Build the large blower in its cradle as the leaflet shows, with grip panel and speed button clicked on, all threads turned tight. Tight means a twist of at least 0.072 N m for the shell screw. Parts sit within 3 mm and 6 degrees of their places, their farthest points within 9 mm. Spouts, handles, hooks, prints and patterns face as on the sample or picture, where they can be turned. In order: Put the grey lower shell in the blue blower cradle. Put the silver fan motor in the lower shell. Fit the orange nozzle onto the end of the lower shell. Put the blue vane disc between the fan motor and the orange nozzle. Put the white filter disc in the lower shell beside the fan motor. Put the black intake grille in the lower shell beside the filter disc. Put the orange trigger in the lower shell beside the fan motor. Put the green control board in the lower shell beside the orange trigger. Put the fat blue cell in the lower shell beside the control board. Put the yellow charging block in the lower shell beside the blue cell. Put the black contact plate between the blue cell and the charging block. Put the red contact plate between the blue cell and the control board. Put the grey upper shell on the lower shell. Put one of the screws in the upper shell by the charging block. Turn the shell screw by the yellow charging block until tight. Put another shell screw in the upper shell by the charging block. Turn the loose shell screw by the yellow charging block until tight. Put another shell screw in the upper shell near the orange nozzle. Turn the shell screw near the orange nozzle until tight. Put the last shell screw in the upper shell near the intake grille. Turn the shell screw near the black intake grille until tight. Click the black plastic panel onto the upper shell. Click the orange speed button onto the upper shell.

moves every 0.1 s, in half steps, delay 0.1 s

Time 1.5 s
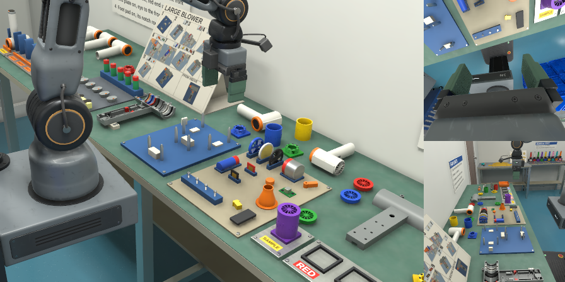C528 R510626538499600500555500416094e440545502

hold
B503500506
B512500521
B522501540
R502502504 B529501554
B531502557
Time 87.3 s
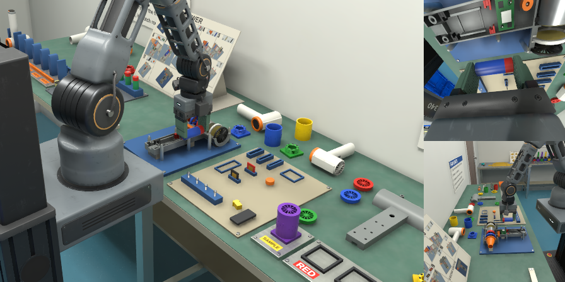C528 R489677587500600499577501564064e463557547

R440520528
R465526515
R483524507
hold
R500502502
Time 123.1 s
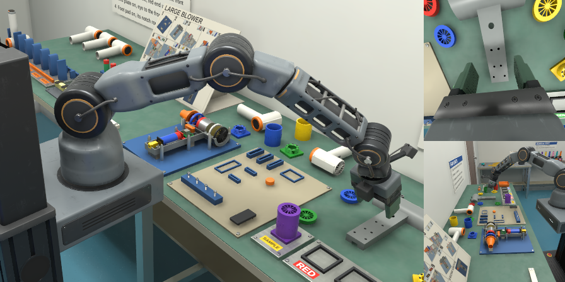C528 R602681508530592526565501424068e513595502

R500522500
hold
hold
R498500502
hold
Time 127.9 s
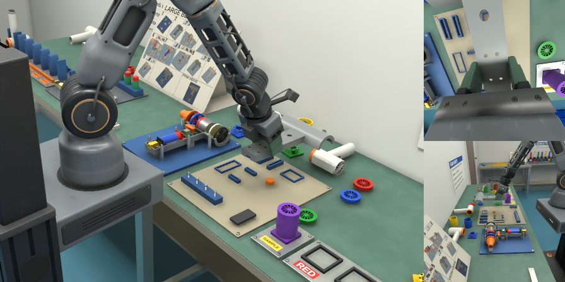C528 R538666551530592526564501423050e474553521

R413498560
R428498551
R443498542
R449500536
R453498533
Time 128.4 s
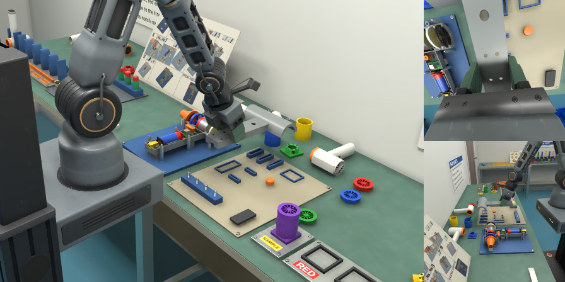C528 R517666565530592526564501423050e463549526

R462496527
R470496522
R472498522498502500500
R470498522e485498507
R470498524e478506500
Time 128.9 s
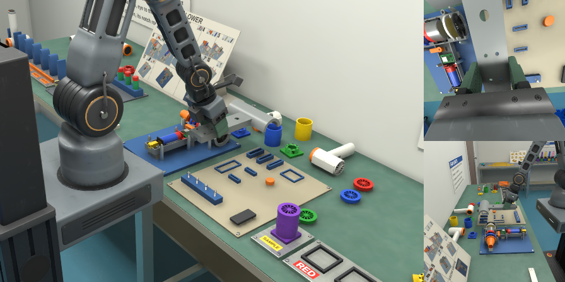C528 R507666571530591527565502424050e460548528

R462498527
R445494544
R424500556
R407500567
R401502569
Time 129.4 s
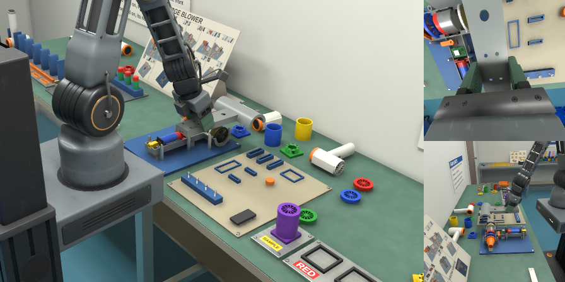C528 R496666579529592525564501423050e454548530

R418518556
R439536542
R462544527
R483542513
R496526504
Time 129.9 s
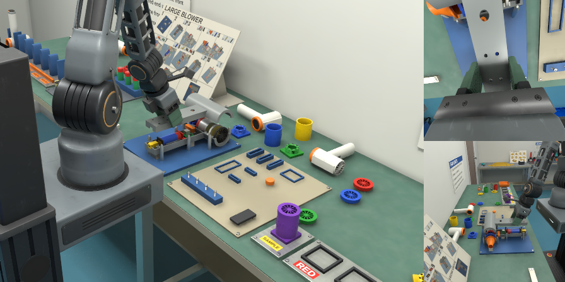C528 R476673592531592525564500423050e449551542

hold
hold
hold
hold
R500500500
R500504500
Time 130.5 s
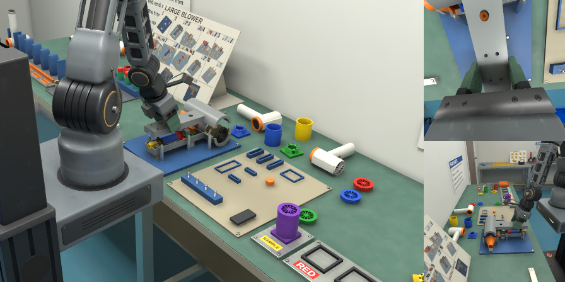C528 R475676593530592526564500423050e450553545

R500516500
R502522500502500500500
R502520500
R500516498
R498516500
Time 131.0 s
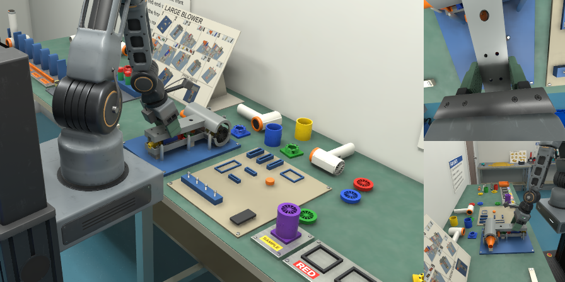C528 R476680593530592526564501423050e452555549

R500516500
R500516500
R500514500
R500514500
R500512500
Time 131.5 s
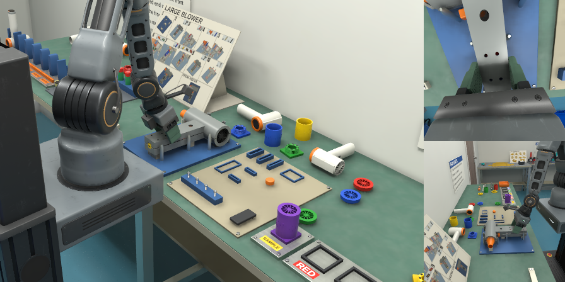C528 R475685592530592526564501423050e453558553

hold
hold
R500504500
R500502500
R500500500
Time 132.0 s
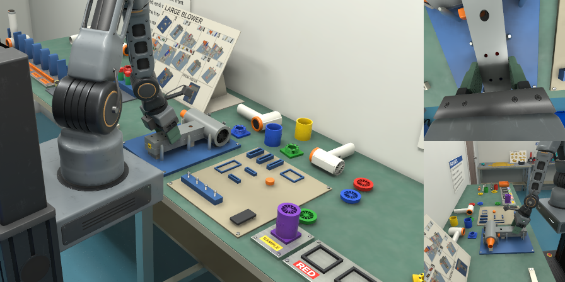C528 R475685592530592526564501423050e453558553

hold
hold
R500502500500500500510
hold
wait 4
R500494500
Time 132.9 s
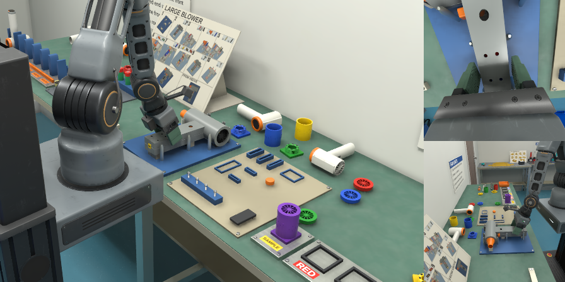C528 R475685592530592526564501423060e453559553

R500482500
R500470500
R500462500
R500460500
R500466500
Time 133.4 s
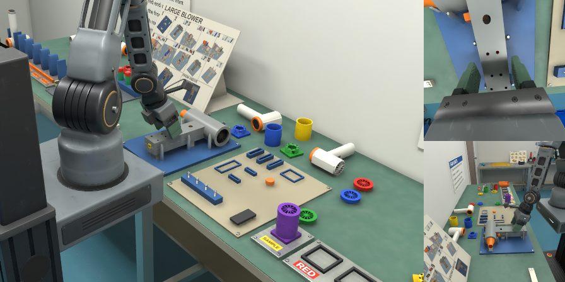C528 R475679592530592526564501423060e451555548

R500478500
R500490500
hold
hold
R509502483496500504493
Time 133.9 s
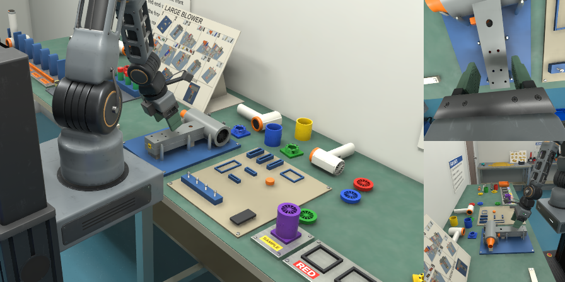C528 R475674592530592526564501423060e450552543

R519502463491500507500
R524502454491500511500
R522502451489500511500
R522500453489500511500
R524502452489500511493
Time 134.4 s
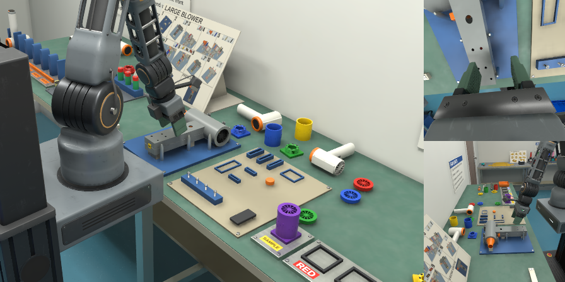C528 R480674584523595520564501423053e453551539

R526502448489500513500
R524500448489500513493
R524502444487498515500
R533508430485498517493
R538518425485500519500
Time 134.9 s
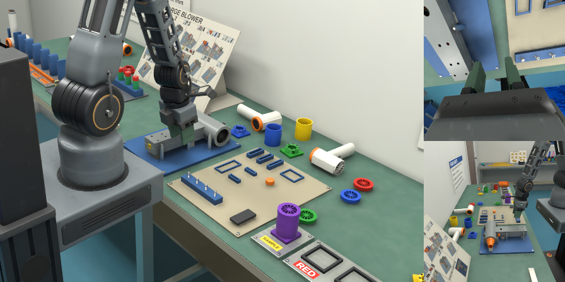C528 R487675569511599510564500423039e457550533

R529538436487500515493
R519552457489500509500
R509550481494498504495
R502536494
R500518498500500500500
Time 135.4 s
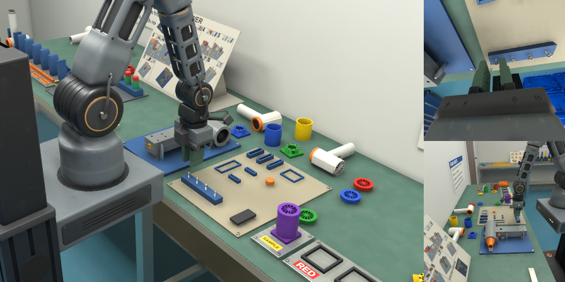C528 R493685556500600500564500423020e470555536

hold
hold
hold
R500510500
R500518500
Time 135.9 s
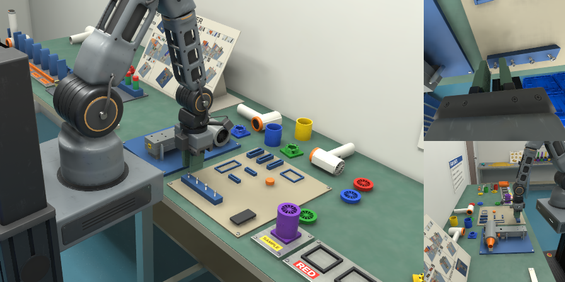C528 R493687555500600500564500423020e472557537

R500520500
R500516500
R500510500
hold
hold
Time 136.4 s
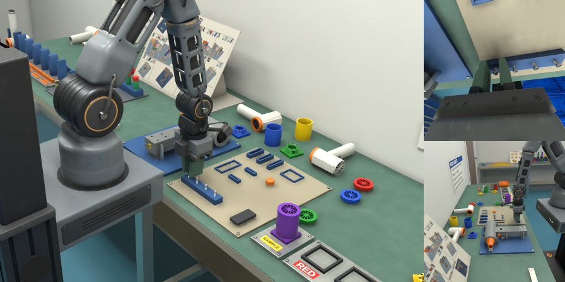C528 R493691555500600500564500423020e476560540

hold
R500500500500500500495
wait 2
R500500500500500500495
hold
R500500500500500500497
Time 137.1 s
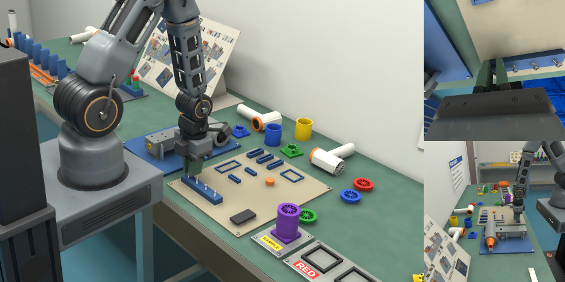C528 R493691555500600500564500423010e476560540

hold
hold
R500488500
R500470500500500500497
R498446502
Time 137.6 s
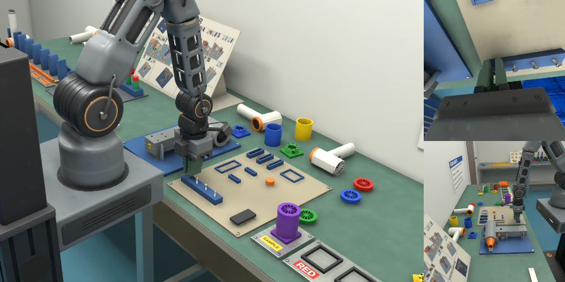C528 R493690555500600500564500423008e475559539

R498428502500500500505
R487422517
R467430540
R451450563
R440478576
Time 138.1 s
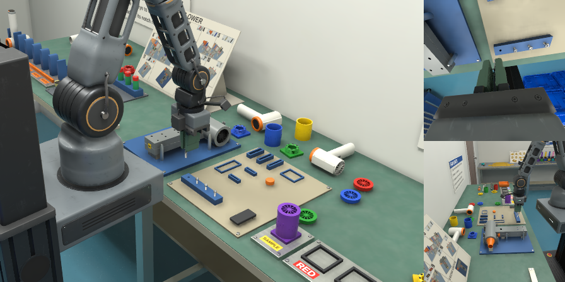C528 R490672560500600500564500423008e459549529

R436496583500500502500
R433502585
R434504579
R440510572
R456516557
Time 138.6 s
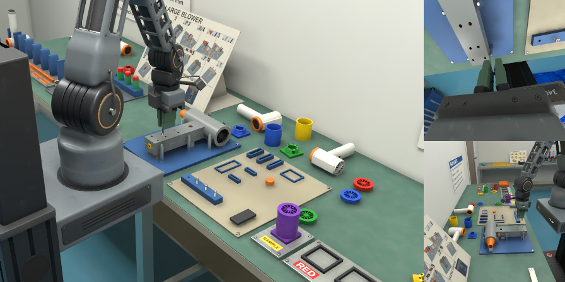C528 R473670581500600499564499423008e452550537

R471524538
R485524519
hold
hold
R500500500
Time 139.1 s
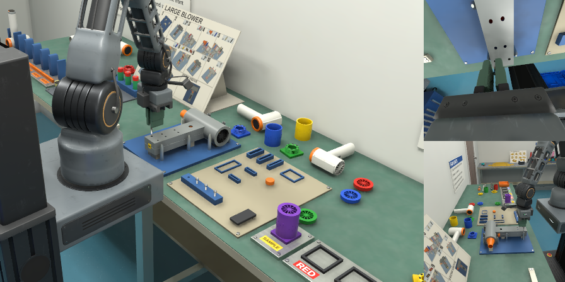C528 R466674589500600499564500423008e451553545

hold
R500504502
R500508500
R500510500
R500510500
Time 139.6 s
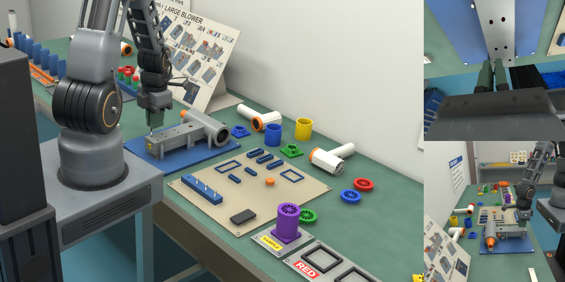C528 R466675589500600499564500423008e452554546

R500508500
hold
hold
hold
R502510500
R502520500
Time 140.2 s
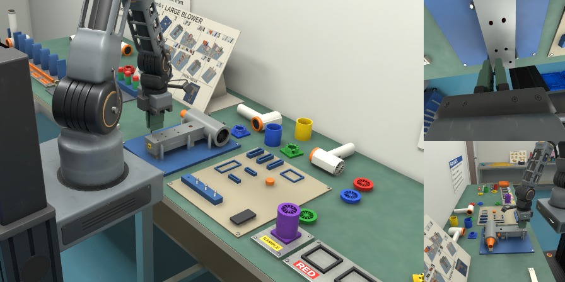C528 R466677589500600499564500423008e452554547

R500522500
R498518500
R500514500
R500510500
R500506500
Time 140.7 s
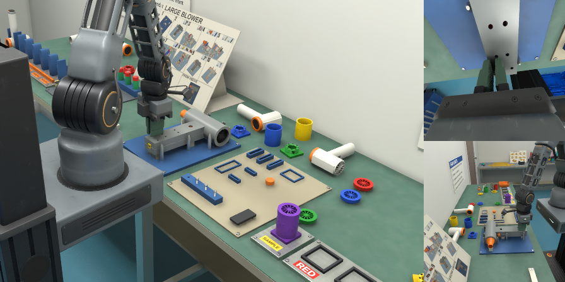C528 R466682589500600499564500423008e453557551

hold
hold
R500502500498500500510
R500502500500500500504
hold
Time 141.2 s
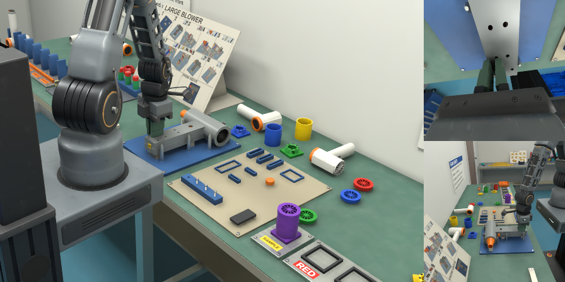C528 R466682589500600499564499423008e454557551

hold
hold
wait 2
R504500502
R500500506
R489502509
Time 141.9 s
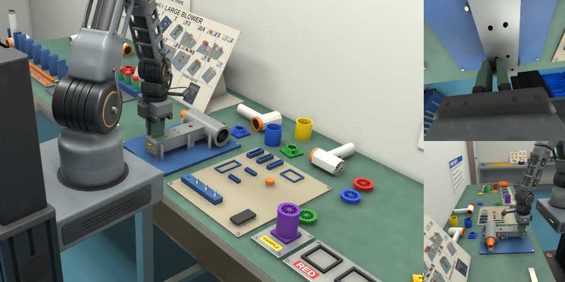C528 R466682589500600499564500423012e454558552

R478502500
R467502487
R459502481
R457502479
R477504484
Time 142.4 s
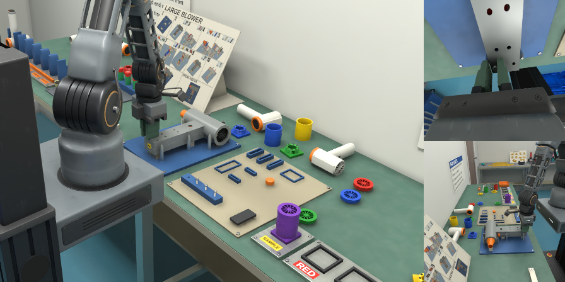C528 R461682587501600499564499423014e451556551

R513504491
R538502503
R543502511
R543502521
R544502523
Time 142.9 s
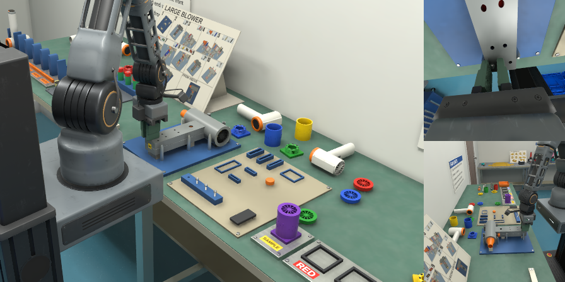C528 R463682586499600500564500423013e453556550

R525502518
R489502511
R462502499
R457502485
R457502479
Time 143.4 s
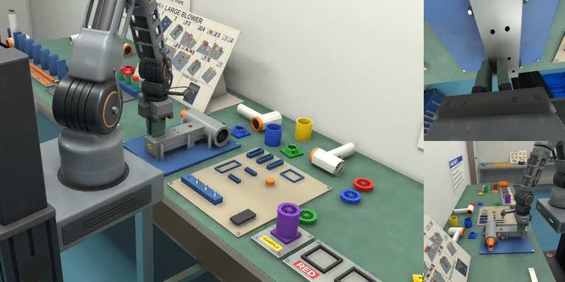C528 R465682590500600499564499423014e453558552

R455502479
R475502482
R511502491
R536502503
R543502515
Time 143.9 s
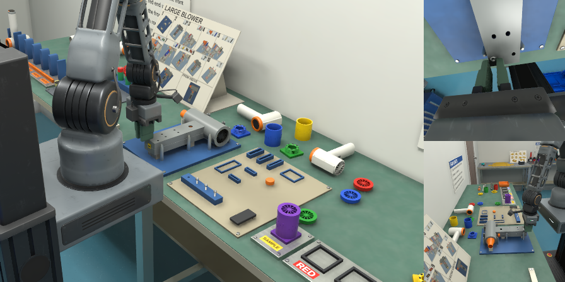C528 R460682584500600499564499423013e451556549

R541502521
R544502523
R525502518
R489504511
R462502499
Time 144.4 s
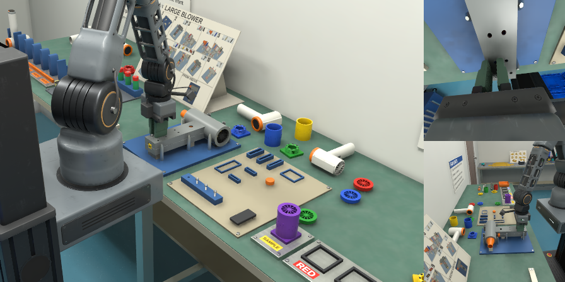C528 R468682590499600499564500423012e455558552

R455502485
R457502479
R457502479
R475502482
R511502491
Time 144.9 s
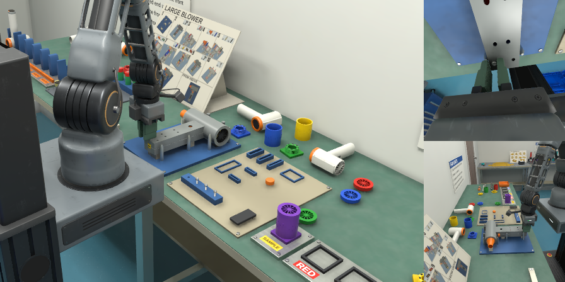C528 R460682585501600499564499423014e450556550

R536502503
R543502515
R541502521
R544502523
R525502518
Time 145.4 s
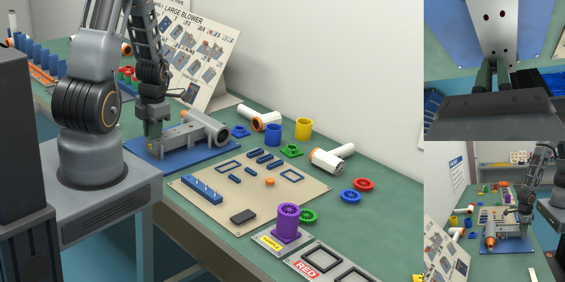C528 R465682588499600500564500423013e454557551

R487502509
R464502499
R457502487
R455502479
R455502479
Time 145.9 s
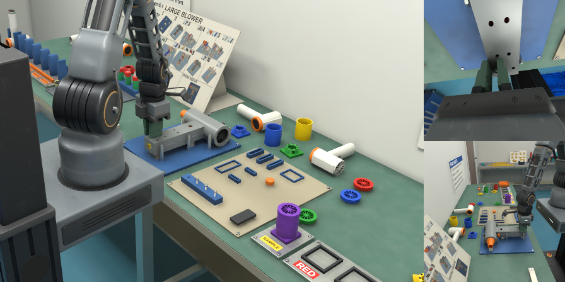C528 R463683588500600499564499423014e452557551

R475502482
R513502493
R538502503
R543502515
R542502523
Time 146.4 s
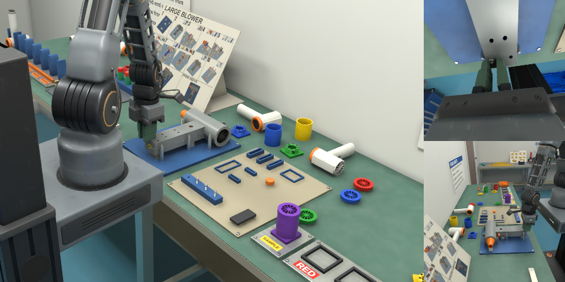C528 R462682585500600499564500423013e452556550

R544502523
R531502516
R502500504500502498500
R482498495500492498500
R484498499498476498500
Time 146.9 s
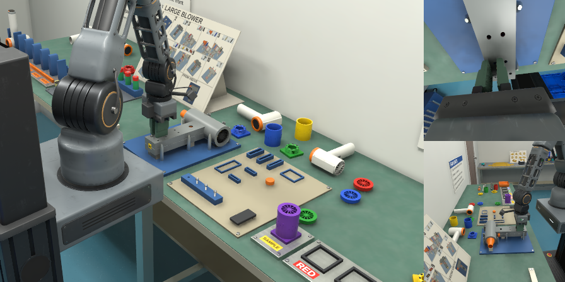C528 R468682590499600500563501423012e455558552

R492500503500466500500
R496500504500462500500
R496500502500462500500
R496500504500464500500
R496500502500472500500
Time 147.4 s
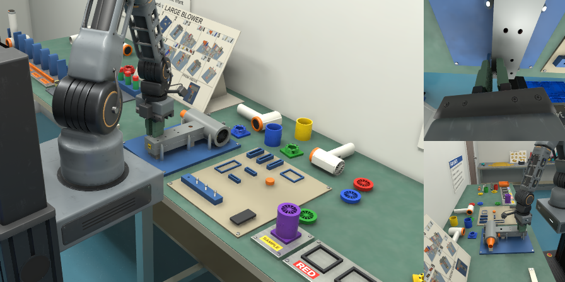C528 R465682590500600499583500445012e453558552

R498500500
hold
R502500500500500500500
hold
R500500500
R500500500500504500500
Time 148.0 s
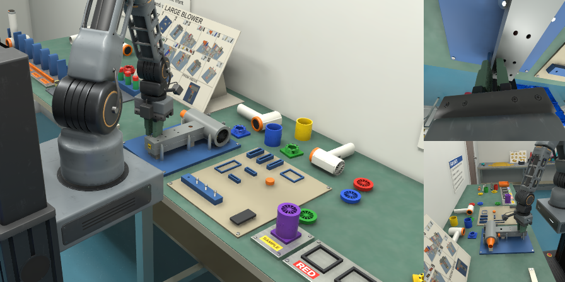C528 R465682590500600499590500456012e453558552

R500500500500510500500
R502500498500516500500
R502500498500522500500
R502500498500526500500
R504500498500530500500
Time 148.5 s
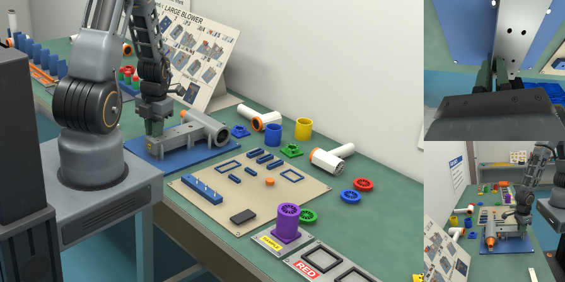C528 R465682590500600499583500444012e453558552

R504500496500530500500
R504500496500528500500
R502500498500522500500
R502500500500516500500
R496500502500510500500
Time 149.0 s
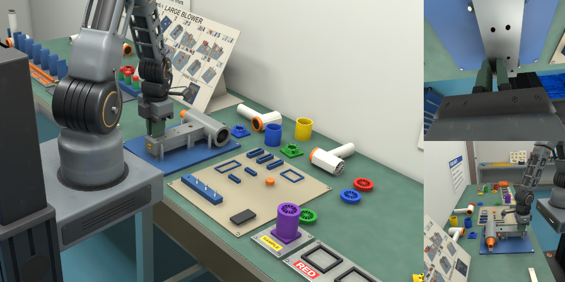C528 R466682589500600499566500425012e454557552

R488502505
R478504500
R469502490
R459502479
R458502477
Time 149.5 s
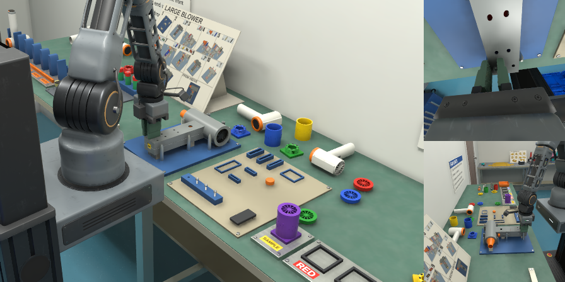C528 R462682587500600499564499423014e452557551

R477502484
R513502491
R538502499
R545502513
R541504519
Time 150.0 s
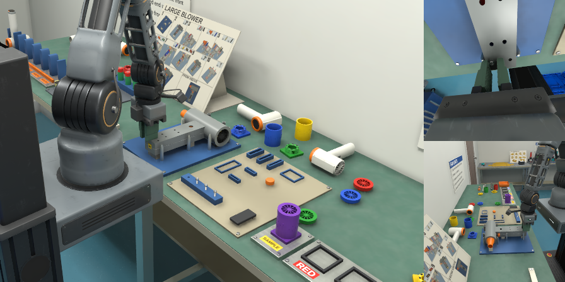C528 R463682585500600500564500423014e452556549

R545502521
R529502514
R498500500
R484498493498492498500
R486498497498476498500
